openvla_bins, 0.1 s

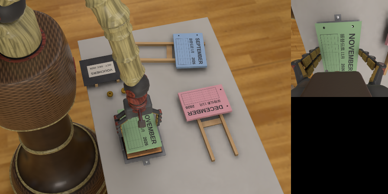R -24 113 1602, 2 55 84, 97 -20 11, 127. Base. Camera 1455, -1 -55 -83

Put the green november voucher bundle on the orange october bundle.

128 128 128 128 128 128 224 128 128 128
